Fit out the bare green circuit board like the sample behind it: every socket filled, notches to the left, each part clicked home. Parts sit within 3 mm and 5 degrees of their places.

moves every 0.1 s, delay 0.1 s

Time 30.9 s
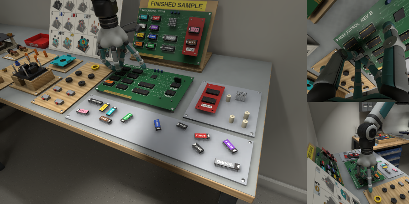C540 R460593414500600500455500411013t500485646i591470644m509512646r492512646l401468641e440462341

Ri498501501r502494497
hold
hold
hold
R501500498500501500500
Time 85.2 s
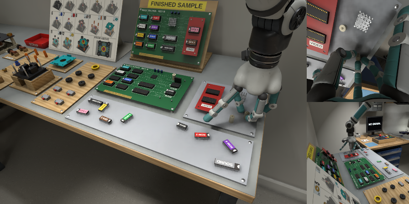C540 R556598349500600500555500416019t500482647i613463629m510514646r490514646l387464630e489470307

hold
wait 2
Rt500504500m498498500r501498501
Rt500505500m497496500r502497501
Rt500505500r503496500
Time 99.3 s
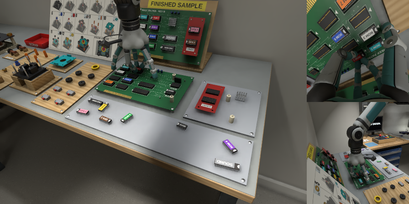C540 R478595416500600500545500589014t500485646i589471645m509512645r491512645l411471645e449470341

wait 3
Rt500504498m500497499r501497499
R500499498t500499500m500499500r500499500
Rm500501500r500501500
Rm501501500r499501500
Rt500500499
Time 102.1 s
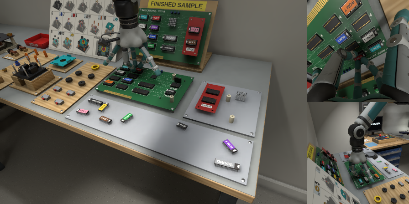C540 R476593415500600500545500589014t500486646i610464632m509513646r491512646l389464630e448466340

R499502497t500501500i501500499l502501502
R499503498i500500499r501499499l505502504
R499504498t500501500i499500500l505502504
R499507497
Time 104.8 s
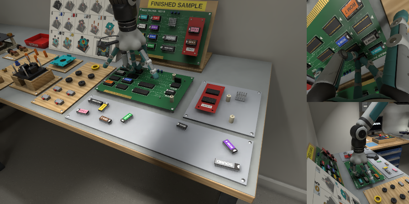C540 R475593412500600500546499589014t500485646i608465633m509512645r491513645l393465634e447462338

R529464483500518501500i504499496m507509501r493509501
R546484475500528500500l497499497
R554495472499533500500m502503500
R554498471499534500500t500499500
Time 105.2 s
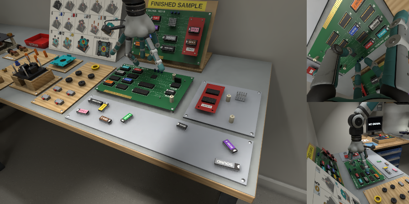C540 R487582406500600501567499575038t500472647i609465633m516522647r484522647l388464630e452456333

R553499470500534500500l498499498
R554499471500534500500l497499497
R554499471500534499500i506498494
R554500471500534499500
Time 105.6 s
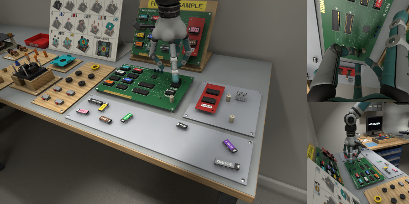C540 R513581392499600500597501525041t500472647i608465633m517523647r483523647l388464630e466457325

R554500471500534500500i504498496
R554500471500534500500i504498496
R552499472500533499500
R548499473500530499500
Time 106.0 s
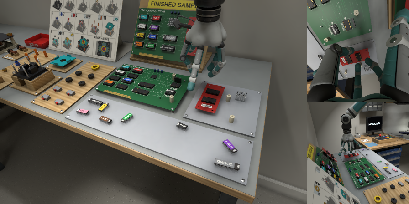C540 R537581379499600500597501474041t500471647i611464631m517523647r483523647l389464630e477463318

R543500477500525499500
R536501480500519500500
R527503485500511500500
R519503489500504499500i501500499
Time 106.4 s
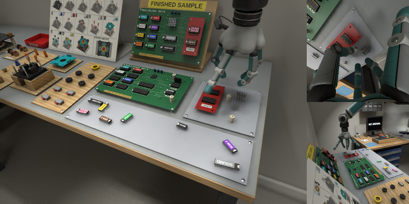C540 R554582369499600500582501443041t500472647i612463630m517523647r483523647l389464630e485470314

R509502494
hold
R499499499
hold
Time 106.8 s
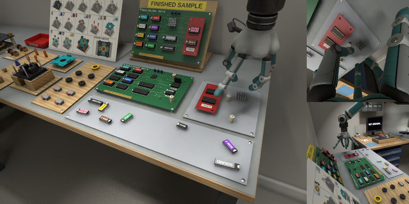C540 R558583367500600500581500441041t500472647i611464631m517523647r483523647l389464630e486471313

hold
hold
R501506502500497500500
R503514505500493500500
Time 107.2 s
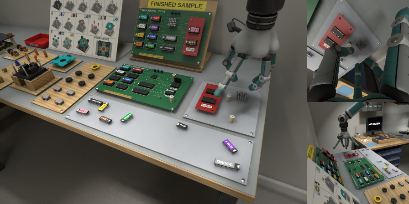C540 R558584367500600500582500443041t500472647i611464631m517523647r483523647l389464630e486472313

R504523507500490500500
R504528507501490500500
R502525504501493500500
R500516500
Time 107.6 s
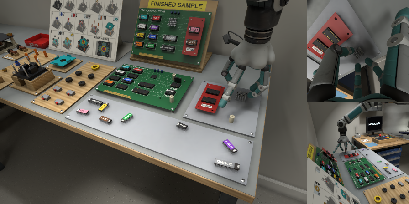C540 R560595370500600500589500454041t500472647i611464631m517523647r483523647l389464630e488484315

R500507499
hold
hold
hold
hold
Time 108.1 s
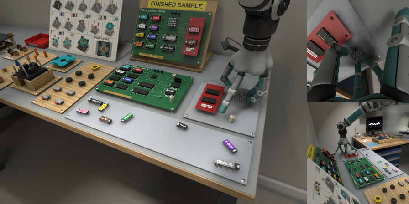C540 R560597370500600500589500454041t500472647i611464631m517523647r483523647l389464630e488486316

Rt500503500m498497500r502497500l499500499
Rt500505500m497496500r503496500
Rt500505500m497496500r503496500
Rt500505500m497496500r503495500l498499498
Rt500505500m497496500r503495500
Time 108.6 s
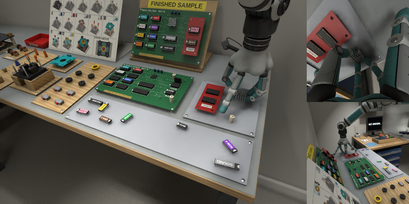C540 R560597370500600500589500454031t500477647i611464631m514519647r486519647l390464632e488486316

Rt500500499m498498500r504495500
Rt500505497i501500499m497496497r503496497l499500499
Rt500512494i498501502m494492495r506492494l502501502
Rt500517491i495502504m493489493r507490492l505502505
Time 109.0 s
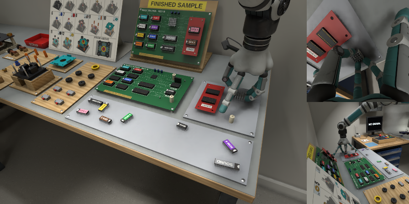C540 R560597370500600500589500454027t500477646i610464632m512517646r488517647l390464631e488486316

Rt500516492i493502505l507502506
R499493498i493502505r505489494l507502506
R499483499i494502504l506502505
R493476502500494500500i494502504m495489494
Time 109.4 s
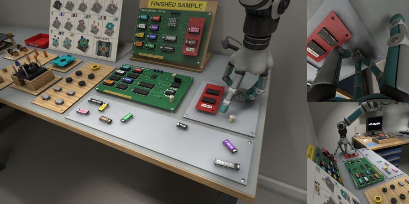C540 R560594370500600500589500454026t500478646i602467638m512517646r489517646l397467638e488483315

R482475507500484500500i493502504l503501502
R470480514500472500500i493502504
R459490519499462500500i493502504
R453497522499456500500i493502503r504489494
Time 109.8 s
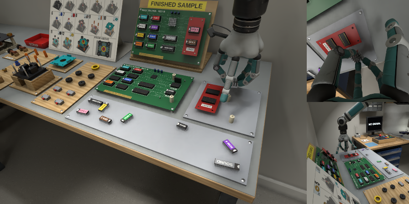C540 R548586377500600500600500492026t500478646i594469643m512517646r489517646l403468642e482471318

R451499523500454500500
R451499523500454501500
R451499522500454501500i499500501m496488494
R451499523500456501500
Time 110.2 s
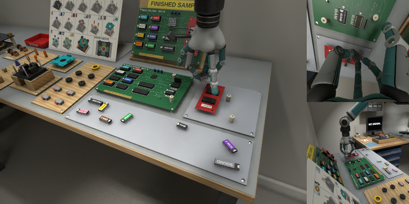C540 R527586388500600500582500558026t500478646i589471645m512517646r489517646l403469642e472465325

R450499523500460500500r503488495
R450498524500470500500
R450499523500482501500
R454501521501492501500
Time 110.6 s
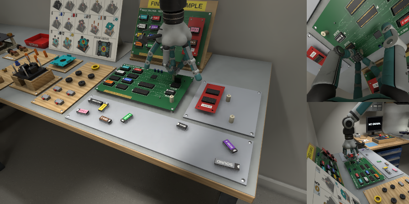C540 R505586399500600499547500588026t500478646i589471645m512517646r488517646l403469642e462462331

R460505519m497488495
R472509513
R486514505
R496512500500500500500
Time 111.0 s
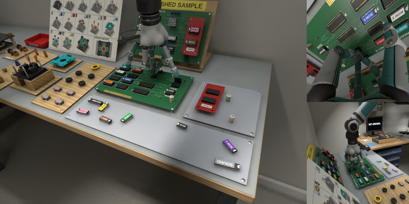C540 R493591406500600500546500589026t500478646i589471645m512517646r488517646l403469642e456464335

R500505499
hold
hold
hold
Rr502488495
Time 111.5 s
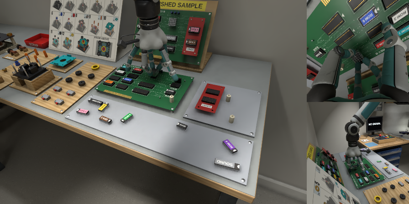C540 R493592406500600500545500589026t500478646i589471645m512517646r488517646l403469642e456465335

hold
hold
R500501498m498488494r502488494
R500503498500499500500
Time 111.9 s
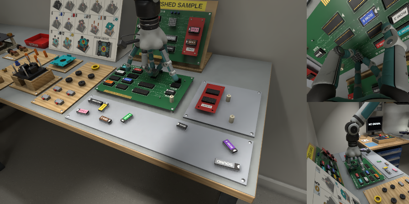C540 R493592406500600500546500589026t500478646i589471645m512517646r488516646l403469642e456465335

R501504499
R501504499
R500503498
R499501498
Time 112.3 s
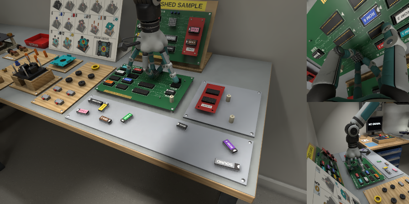C540 R493595406500600500545500589026t500478646i589471645m512516646r488516646l403469642e457467336

R500500499
hold
Rt500516491m499488495r501488495
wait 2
Rt500509496m499494498r500494498l499499499
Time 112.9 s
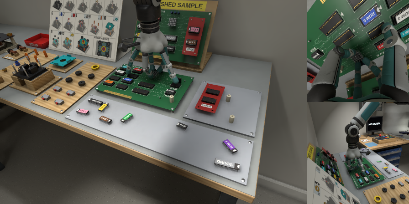C540 R493595406500600500545500589026t500478646i589471645m512516646r488516646l403469642e457467336

Rt500500501m499500500r501500500l499500500
Rt500499500m500501500r500501500
Rr499500500l499500499
Rt500500499m501500499r499500499
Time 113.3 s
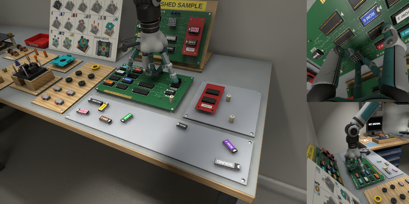C540 R493595406500600500545500589028t500476647i589471645m512518646r488517646l403469642e457467336

R500499498t500499500i502500499m501501500r498501500
Rt500497500m503502500r497503500l499499499
Rm503503500r497503500
Ri505498498m502502500l496499498
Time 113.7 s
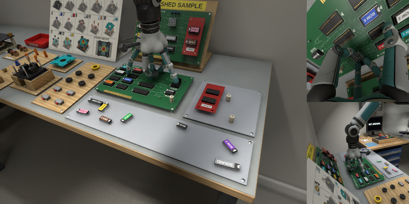C540 R493595406500600500545500589034t500473647i590471645m515519646r486520646l403468641e457467336

Ri512496493l491497494
R500498499i514495491m500501501l489497492
R500495499i512496491r499501501l490497492
R500492499i511496491m500501501l495498495
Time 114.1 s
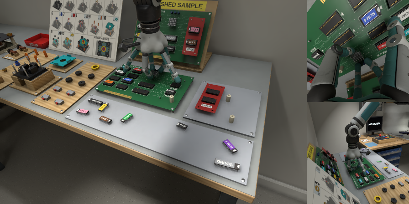C540 R493594406500600500545500589037t500473647i604466636m515521646r485521646l392465634e457466336

R500489498i508497493l496498496
R499490498i506498495l496499496
Rl496499496
hold
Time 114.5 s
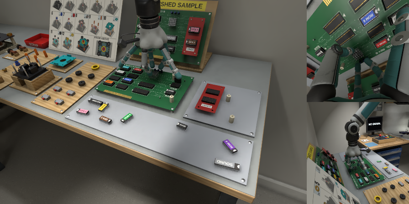C540 R493591406500600500545500589038t500473647i612463629m516522647r484522647l391465632e456464335

Rl496499496
Rl496499496
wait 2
R500499497t500504500m498496500r502497500
R499499494t500505500m497495500r503496500
R498499493t500505500m497495500r503495500
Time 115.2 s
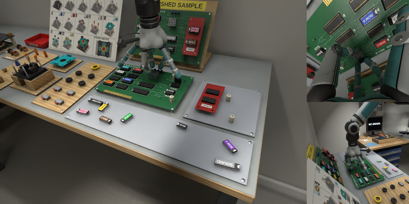C540 R493591405500600500545500589035t500475647i613463629m515520647r485521647l391465633e456464335

R497499493t500505500m496495500r503495500
R498499494t500505500r504495500
R498499494t500502499m498498499r502498499l497499497
R499500495t500503499i497501503m498497499r502498499l498499498
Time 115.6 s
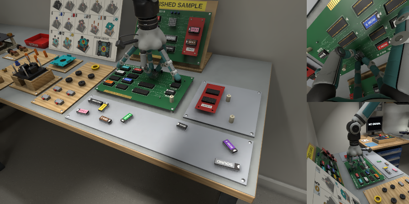C540 R492591403500600500545500589022t500481647i613463629m511515647r489515647l391465633e456462334

R499501497t500501499i500501500m499499499l496498496
R500502498t500502499i498501502m499498499r501498499l497499497
R499504498i497501503l499499499
R499506498t500501500i496501504
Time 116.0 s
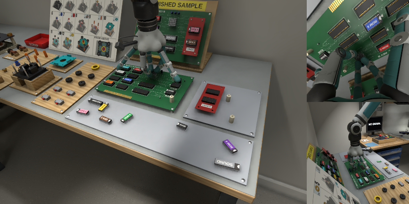C540 R492592402500600500545500589018t500483646i611464630m510513646r490514646l391464632e456462334

R498509496l500500499
R498512494i499500500
R497514493r501501501l500501500
R497514493i501500499
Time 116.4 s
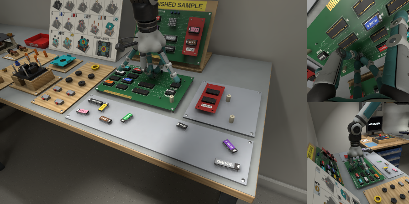C540 R492593403501600502545498589015t500484646i607465634m510511644r490512644l394465635e456462335

hold
R497513492
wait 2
R497503492t500499500m500502502l498499498
R498492491498499502500t500497500m501505502r499504502l495498496
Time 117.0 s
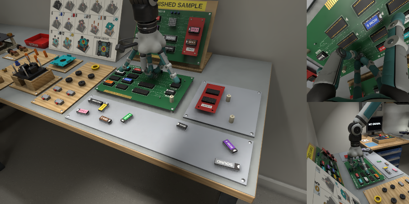C540 R492593403501600502545498589015t500484646i606466636m510511644r490512644l394466636e456462334

R503478486498493501500t500495501i504499497m503506502r497505502l494498494
R510467481499484500500t500495501m504506501r496505501l493497494
R518475469500472500500i504499497l494498494
R526490459500463500500i504498496l495498495
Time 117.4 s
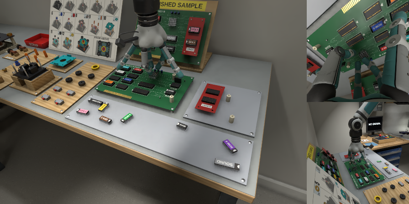C540 R494584396500600500529500596027t500478646i609465633m512518647r488517647l391465633e457452328

R530498456500459500500t500499500i504498496
R529499456499458500500l498499498
R528499456499459500500
R528499455499459500500
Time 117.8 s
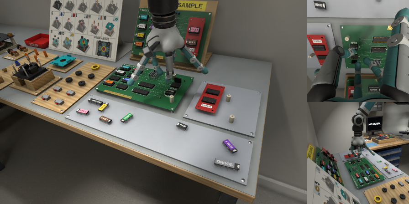C540 R506583377500600500468500595030t500477647i611464631m514519647r487518647l391464632e464447319

R529499455500458500500l496499496
R528499455500458500500
R528499456500459500500
R528499457500459499500l497499497
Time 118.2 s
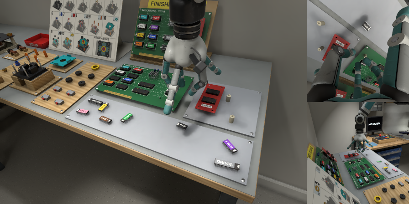C540 R517583360499600500424499565030t500477647i612463630m514519647r487518647l390464632e469444312

R527500457500460499500
R526500459499462500500
R524499463499466500500
R521500468500473499500
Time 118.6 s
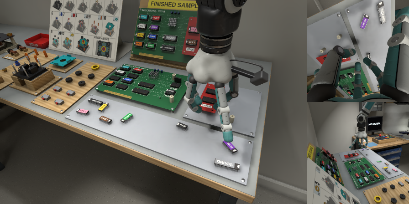C540 R530583340499600500400499504030t500477647i612463630m514519647r487518647l390464632e476443301

R517501472500481499500l496499496
R513503478500489500500
R510503485l497499497
R505502492500499500500
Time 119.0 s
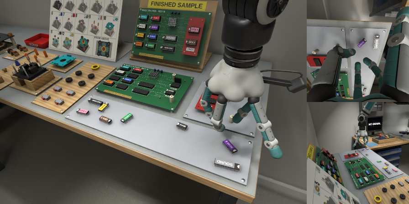C540 R536584329500600500402500479030t500477647i612463630m514519647r487518647l390464631e480443296

R501500497
Rl496499497
hold
Rl498499498
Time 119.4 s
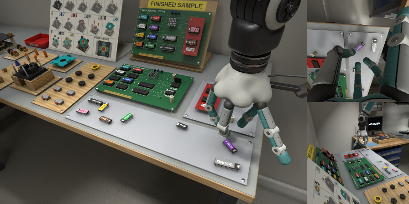C540 R537584327500600500402500479030t500477647i612463630m514519647r487518647l388464630e480444296

hold
hold
R500507497
R500516494
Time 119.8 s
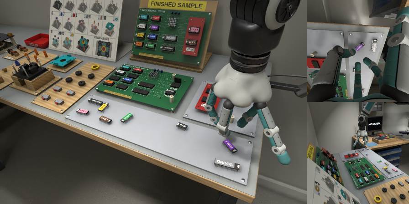C540 R537586327500600500402500479030t500477646i612463630m514519647r487518647l387463629e480444296

R501525493500501500500
R501529494
R500525496
R500516498
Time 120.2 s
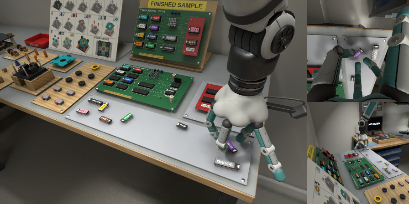C540 R538597325499600500402499480030t500477646i612463630m514519647r487518647l387463629e485451297

R499507499
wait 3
Rr500501500
hold
hold
Rt500503500m498497500r502498500
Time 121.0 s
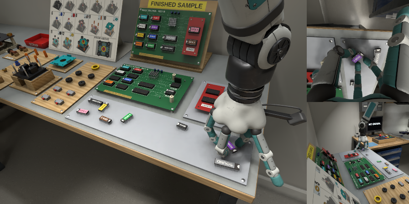C540 R538599325500600500402500480030t500477646i612463630m513519646r487519646l387463629e486453298

Rt500504500m497496500r502496500
Rt500504500r502496500
Rt500504500m497496500r502496500
Rt500504500m497496500r503496500
Rt500504500
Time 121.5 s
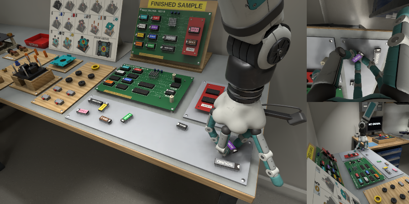C540 R538599325500600500402500480021t500482646i612463630m511515646r489515646l387463629e486453298

Rm497496500
Rt500501500m500499500r500499500
Rt500503498i500500499m498497498r502497498l501500501
Rt500507496i498501502m497495496r504495496l504501503
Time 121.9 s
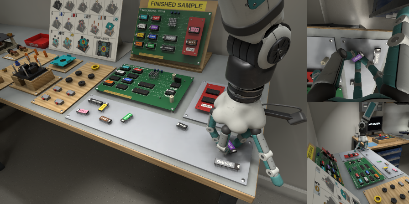C540 R538599325500600500402500480016t500484647i612463630m509512647r490513647l387463629e486453298

Rt500509495i494502505m496494496r505493496l507502506
Ri493502505l506502505
R499494499i494502505l506502505
R499483499i497501503r503494497l506502505
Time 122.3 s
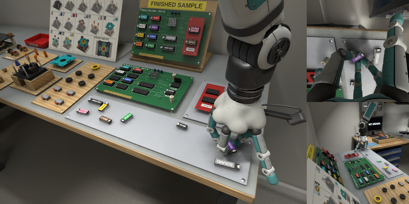C540 R538598325500600500402500480013t500485646i601467639m508512646r492512646l394465635e486452298

R494473505500505500500l506502505
R485468516500513500500i499500501l506502504
R475475529500523500500i497501502m497494497
R468488539500531500500
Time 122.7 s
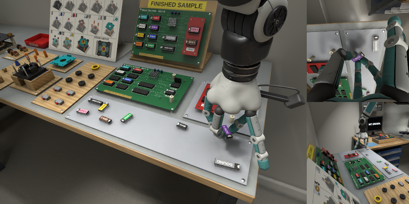C540 R532587332500600500400500499013t500485646i600467640m508512646r492512646l401468641e478444299

R463497545500535500500l504502502
R462499546500537500500m498494497l505502503
R462499545500537500500i499501501l505502503
R462499545500537500500r502494497l505502502
